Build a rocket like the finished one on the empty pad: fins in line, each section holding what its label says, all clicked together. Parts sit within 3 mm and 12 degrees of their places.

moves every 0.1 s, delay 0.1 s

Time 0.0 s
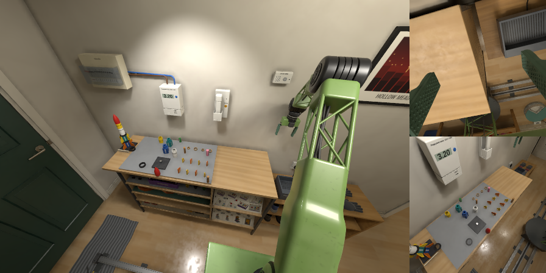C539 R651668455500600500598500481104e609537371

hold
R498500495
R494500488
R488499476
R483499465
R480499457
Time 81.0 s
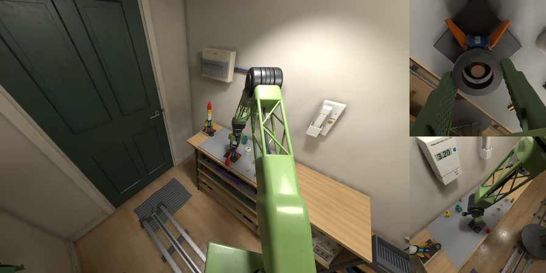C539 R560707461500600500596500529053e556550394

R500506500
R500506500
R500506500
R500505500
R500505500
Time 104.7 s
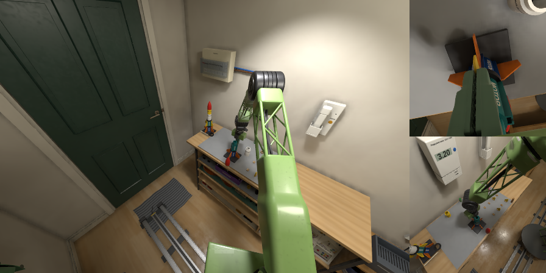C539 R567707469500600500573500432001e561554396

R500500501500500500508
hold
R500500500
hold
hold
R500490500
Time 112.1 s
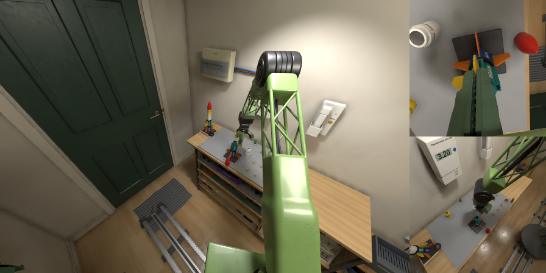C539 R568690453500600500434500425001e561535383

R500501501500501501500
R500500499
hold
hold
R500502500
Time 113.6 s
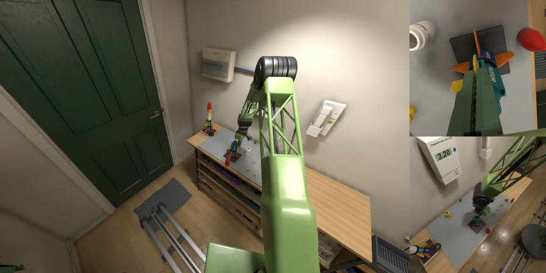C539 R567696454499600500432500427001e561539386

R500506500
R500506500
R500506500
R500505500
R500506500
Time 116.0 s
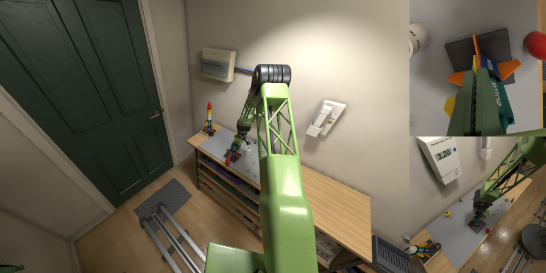C539 R567707454500600500432500427001e562546391

R500500500500500500508
hold
hold
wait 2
R501491500
R502481499500499500500
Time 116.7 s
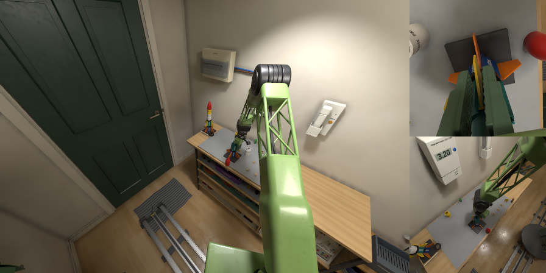C539 R567707454500600500432500427014e562546391

R508473494500494500500
R514472490500489500500
R519480487500486500500
R519490486500485500504
R517498489499487500500
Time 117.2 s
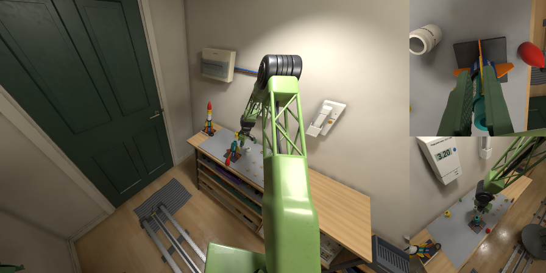C539 R573695450500600500443500418014e565537384

R514500491500489500500
R516501488500486499500
R523502484500482499500
R531504480500477500500
R535508476500473500500
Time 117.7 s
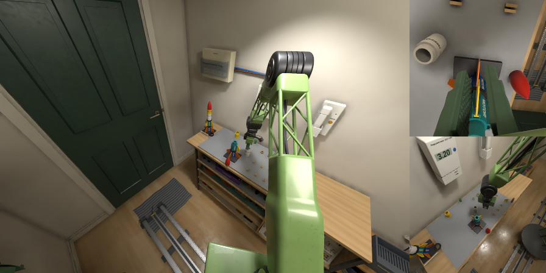C539 R583695443500600500467500405018e572534381

R537510475500472500500
R536512474499472500500
R537513474499471500500
R537513474500471500500
R537513475500471500500
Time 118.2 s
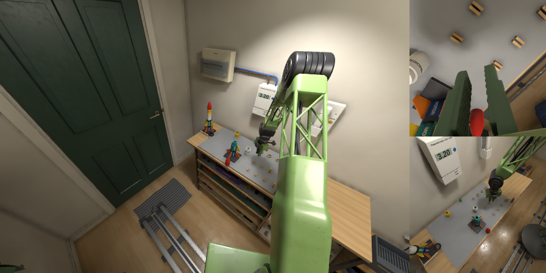C539 R602701429500600500519500402018e587535378

R536513475500472500500
R534513477500474500500
R530512479500476500500
R523509484500481499500
R516506489500488499500
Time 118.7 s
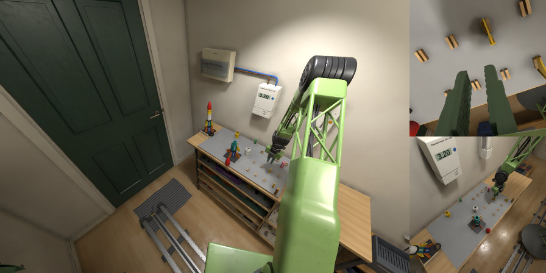C539 R620707416499600500564501423018e603538375

R507502494500494500500
R502500498
R500500500
hold
R501501501
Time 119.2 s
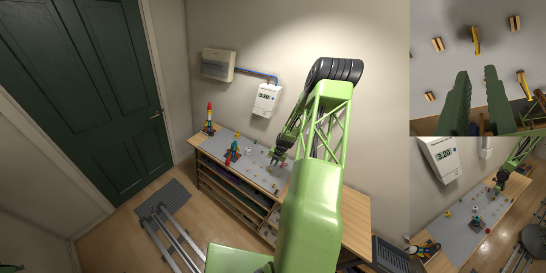C539 R625709413500600500573500431018e606538374

R502507502
R504515504
R508525508
R509532510
R507534507
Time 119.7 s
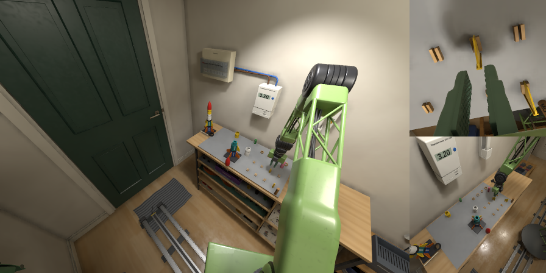C539 R627717416500600500573500431018e609544377

R503530503
R501522501
R500516501
R500508500
R500503500
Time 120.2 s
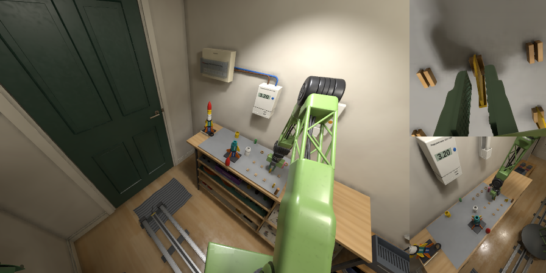C539 R628729417500600500573500431018e613556383

R500500500
hold
R500500500500500500482
hold
R500500500
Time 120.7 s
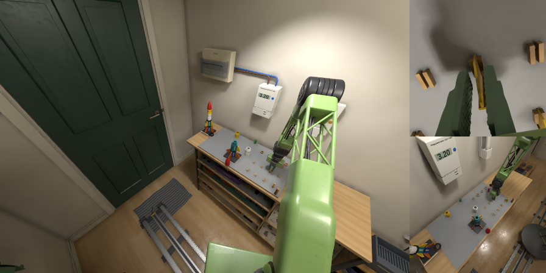C539 R628730417500600500573500431015e613557384

hold
hold
hold
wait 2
R500492500
R500483500
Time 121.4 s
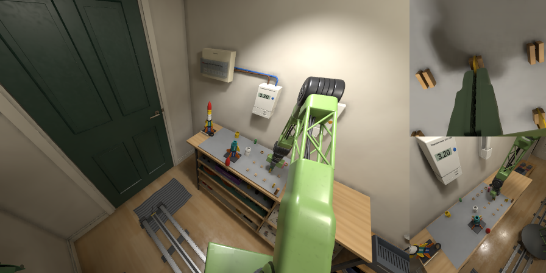C539 R628730417500600500573500431001e613557384

R500472500
R500465500
R498458501499498500500
R493457504499496500500
R482462512500490500500
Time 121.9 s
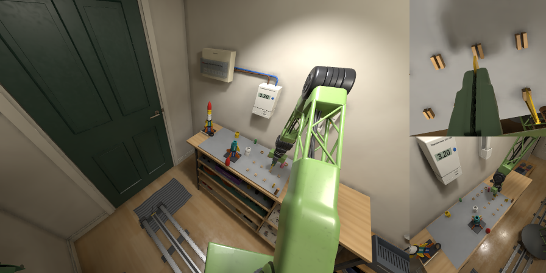C539 R628714417500600500573500432001e609544377

R471468519500483500500
R463474524500478500500
R460480526500476500500
R459483527500476500500
R459485527500476500500
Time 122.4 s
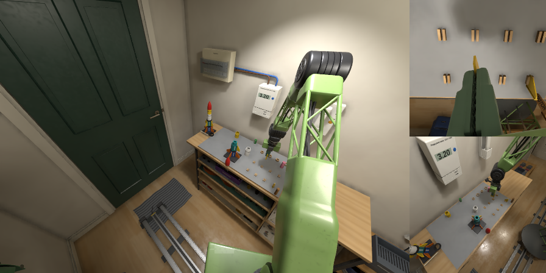C539 R613698428500600500591500459001e594533375

R458486527500476500500
R459485528500476501500
R459485527500475501500
R459485527500475500500
R458485527500476500500
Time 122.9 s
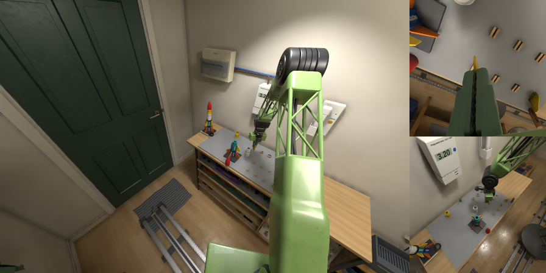C539 R590690443500600500600500503001e576532378

R458485527500476500500
R459485527501476500500
R459486527501476501500
R459488527500476501500
R460491526500476500500
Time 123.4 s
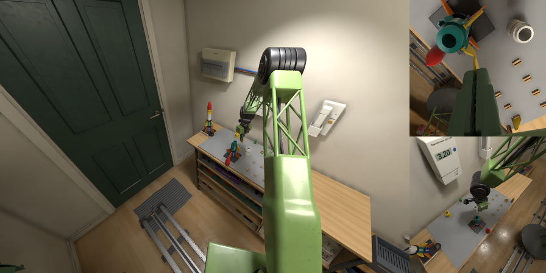C539 R568681458500600500588500547001e561532381

R466498522500480500500
R474506517500485500500
R486518510500491500500
R494525504
R499525500
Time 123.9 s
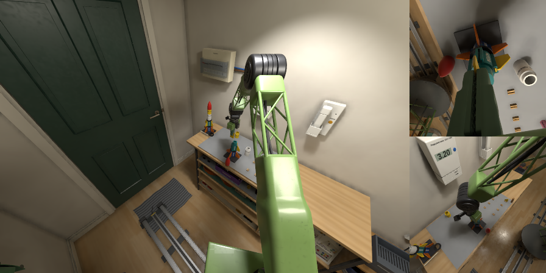C539 R553681468500600499569500573001e551538386

R500520500
R500510500
hold
hold
hold
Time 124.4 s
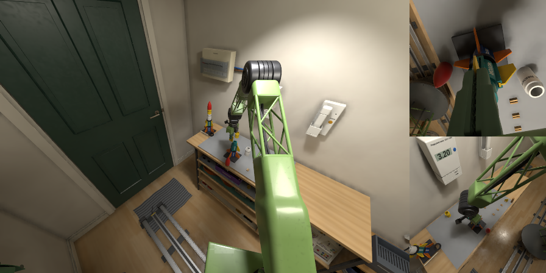C539 R552691468500600500568500573001e550543390

R500501500
hold
R501501500
hold
hold
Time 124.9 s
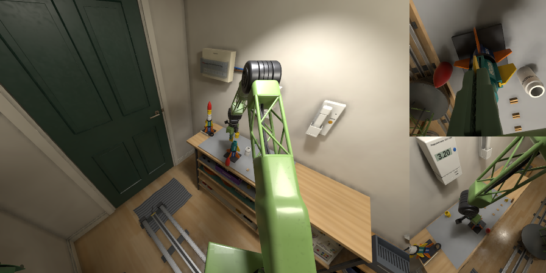C539 R552691468500600500568500573001e551543390

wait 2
R499502500
R499505500
R499506500
R500506500
R500505500
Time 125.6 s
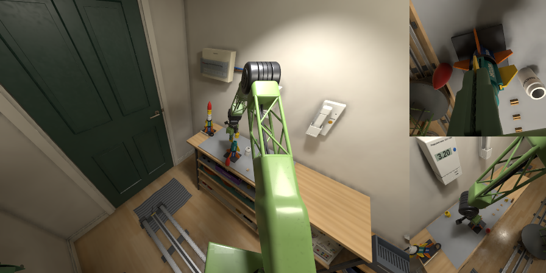C539 R552693468500600500568500573001e550544390

R500506500
R500506500
R500506500
R500505500
R500506500
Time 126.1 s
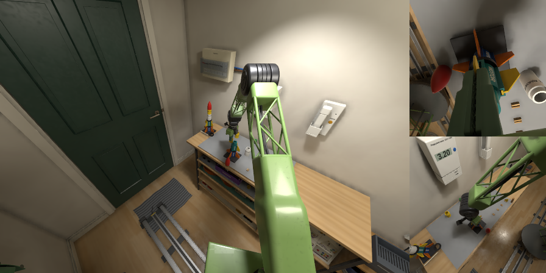C539 R552696468500600500568500573001e550546392

R500506500
R500506500
R500505500
R500505500
R500506500
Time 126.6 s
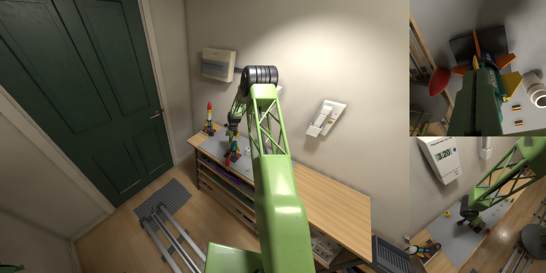C539 R552699468500600500568500573001e550548393

R500506500
R500505500
R500505500
R500506500
R500506500
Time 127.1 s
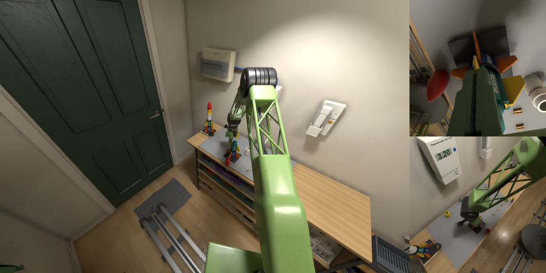C539 R552702468500600500568500573001e550550394

R500506500
R500506500
R500506500
R500506500
R500505500
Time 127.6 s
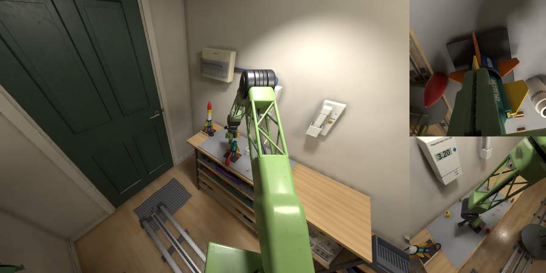C539 R552705468500600500568500573001e551552396

R500505500
R500503500
hold
hold
R500500500
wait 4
R500500500500500500510
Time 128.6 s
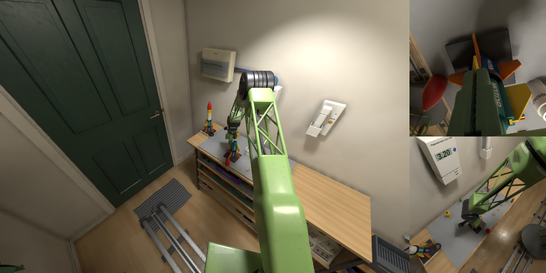C539 R552707468500600500568500573001e551553396

R500500500500500500508
hold
hold
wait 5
R500499500
hold
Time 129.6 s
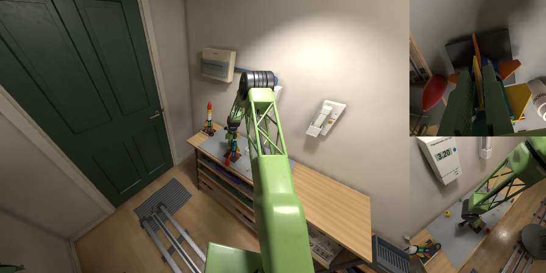C539 R552707468500600500568500573014e551553396

hold
hold
R500490500
R500478500
R500464499
R502457498500501500504
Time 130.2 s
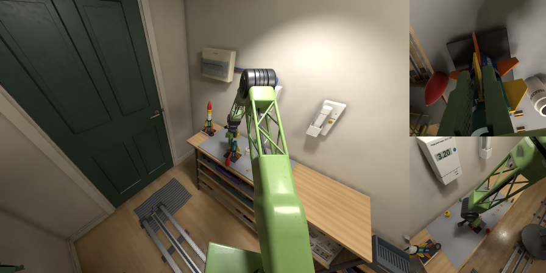C539 R552702468500600500568500573014e551550394

R508460490500505500500
R514470482500510500500
R516484480500511501500
R514493482500509500500
R512499484499508500500
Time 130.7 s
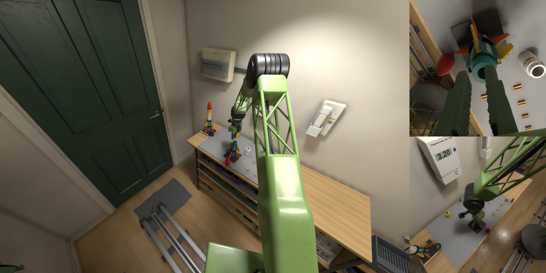C539 R556685463500600500575500566018e554536384

R512500484499509500500
R519502477500513500500
R526505468500517500500
R530508461500520500500
R533511458500521500500
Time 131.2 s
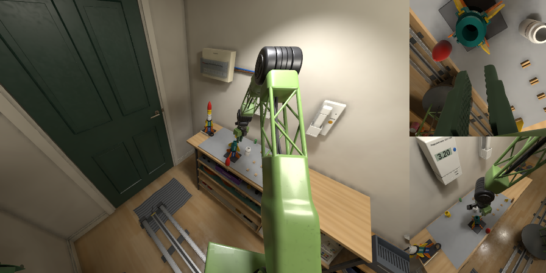C539 R566686450500600500589500547018e560530380

R533513457500522500500
R534515458499523500500
R533515458499522500500
R533515458500522500500
R534514457500522500500
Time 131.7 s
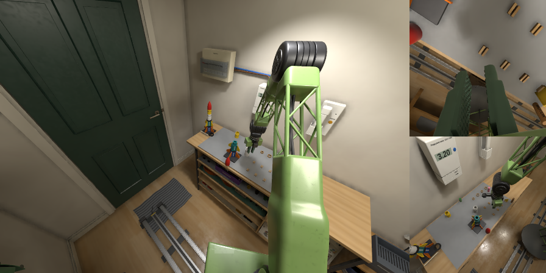C539 R584693427500600500600500507018e573527375

R534515457499522500500
R533515458499522500500
R533515458500522500500
R533515457500523500500
R533515457499522500500
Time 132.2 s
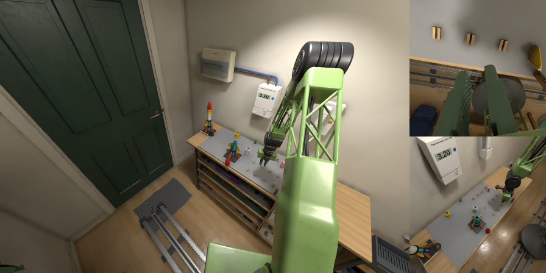C539 R602701404500600501594501466018e591527370

R531514460499521500500
R528512464500519500500
R522510473500514499500
R514507482499509499500
R507503491499505500500
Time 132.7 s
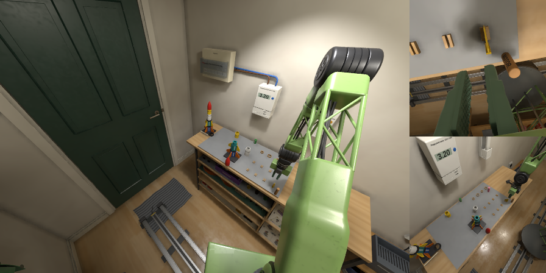C539 R617708384500600501576501434018e608531366

hold
hold
hold
R502507503
R504516505
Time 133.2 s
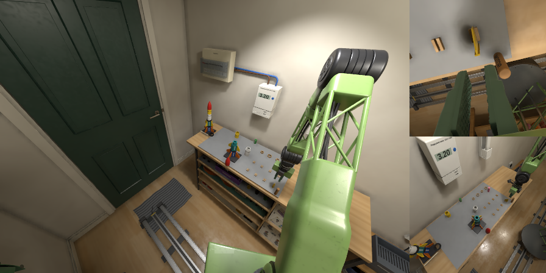C539 R619709381500600500573500431018e610531365

R507527508
R508533509
R507533507
R504530504
R501523502
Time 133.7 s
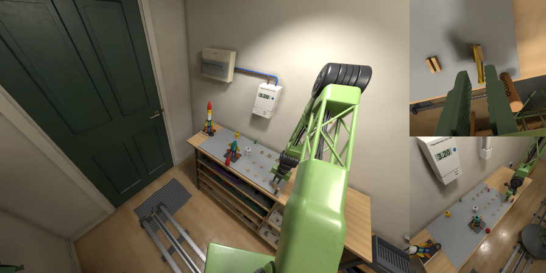C539 R622723385500600499573500431018e616544373

R500516501
R500507500
R500502499
hold
hold
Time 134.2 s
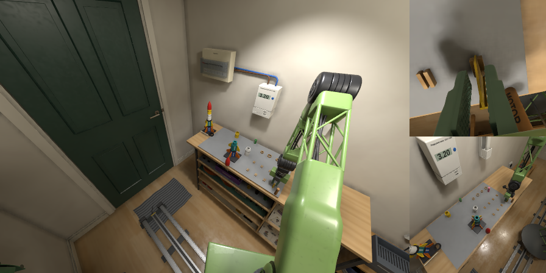C539 R622730385500600500573500431018e618551377

R500500500500500500482
hold
hold
hold
hold
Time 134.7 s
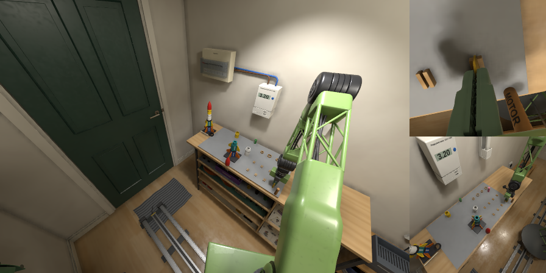C539 R622730385500600500573500431002e618551377

hold
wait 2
R500493500
R500484500
R500472500
R500464500500499500500
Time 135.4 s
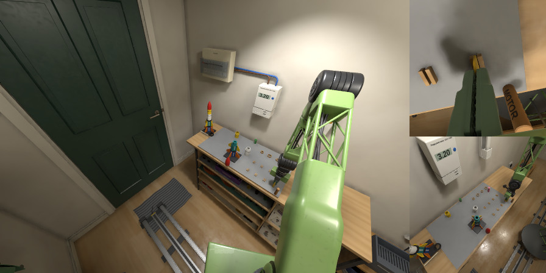C539 R622727385500600500573500431001e617548376

R498460501500498500500
R495459504500494500500
R488465512500485500500
R481472519500476500500
R476480523500470500500
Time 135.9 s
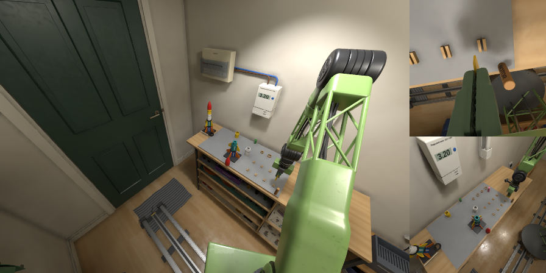C539 R620707388500600500580500440001e609530366

R475485524500468500500
R474488525500467500500
R474490526500466500500
R473491525500466500500
R474492525500466500500
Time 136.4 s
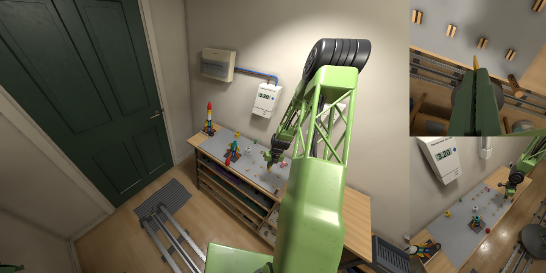C539 R607698401500600500600500496001e594525367

R474492525500466501500
R474492525500467501500
R473491525500467500500
R473491525501466500500
R473491525501466500500
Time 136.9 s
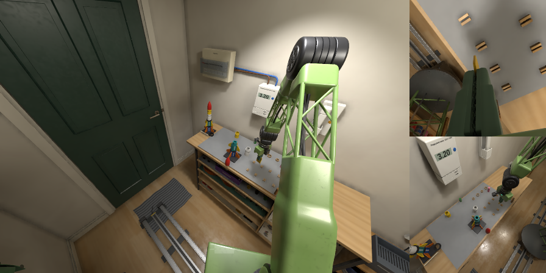C539 R592693415500600500583500556001e581524370

R474492526500467500500
R473492525500467500500
R474492525500466500500
R474491525500466500500
R473491525500466500500
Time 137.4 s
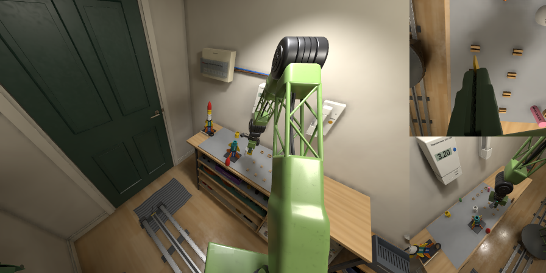C539 R578689428500600500533500594001e569524373

R474492525500466501500
R474492525501466501500
R474493525501467500500
R473493525500467500500
R474496525500467500500
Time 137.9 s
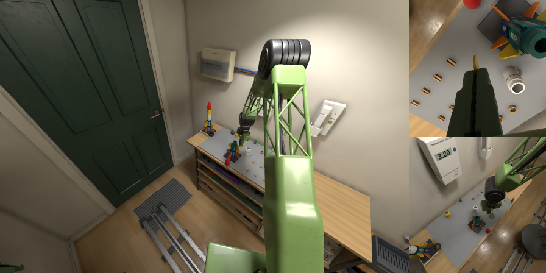C539 R564684442500600500470500595001e558526376

R476500524500469500500
R481507518501476500500
R487514512501484500500
R494517506500492500500
R499516502500497501500
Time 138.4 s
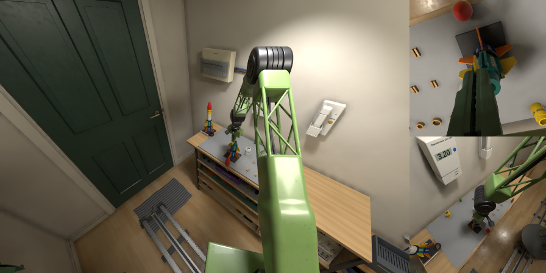C539 R553685452500600500430500571001e551532381

R500510500
hold
hold
R501500500
hold
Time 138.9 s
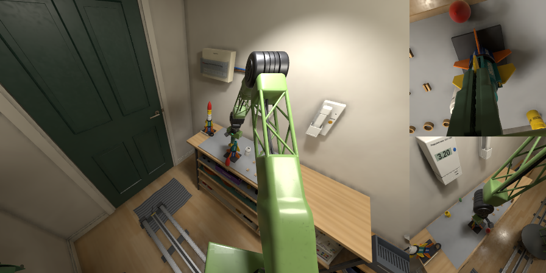C539 R552691453499600500427499568001e551535384

R500500500
R500501500
R500504500
R500506500
R500506500
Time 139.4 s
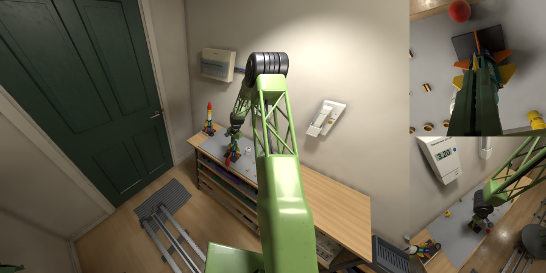C539 R553692453499600500427499568001e551535384

R500505500
R500505500
R500506500
R500506500
R500506500
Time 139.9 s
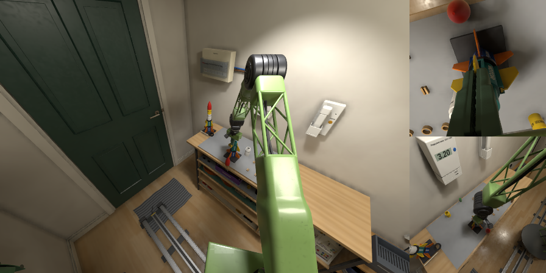C539 R553695453499600500427499568001e551537386

R500506500
R500506500
R500506500
R500506500
R500506500
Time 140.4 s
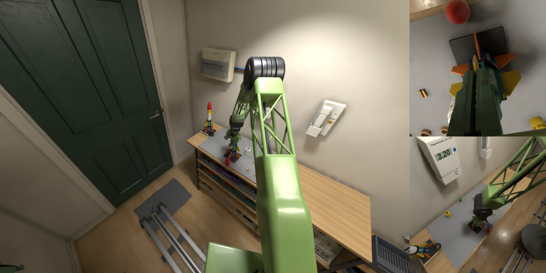C539 R553698453499600500427499568001e551540387

R500505500
R500505500
R500506500
R500506500
R500506499
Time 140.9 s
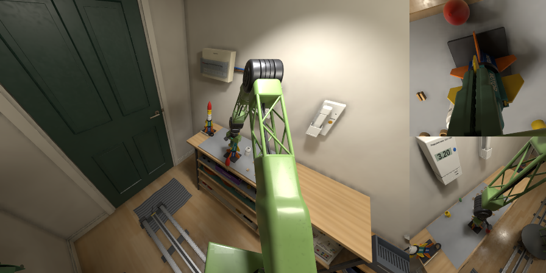C539 R553701453499600500427499568001e551542389

R500506499
R500506500
R500506500
R500506500
R500506500
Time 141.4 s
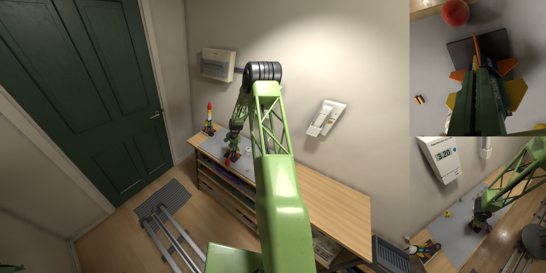C539 R553704453499600500427499568001e551544390

R500505500
R500505500
R500504500
hold
R500501500
